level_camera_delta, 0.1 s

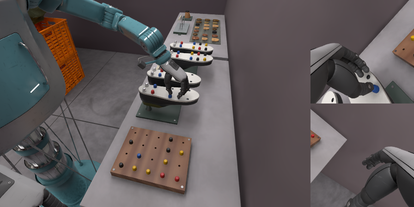R -199 346 96, 0 100 0, 94 0 -34, 96, tips 15 -12 123, 21 106 124, 4 106 125. L 74 451 548, 1 100 0, -92 1 38, 22, tips 15 -28 124, 24 -65 125, 6 -66 125. Base. Camera 586, -1 68 73, 100 1 0

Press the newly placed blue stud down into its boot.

R500500500 L499516504500500500501t500500500i500500500m500500500 B500500500
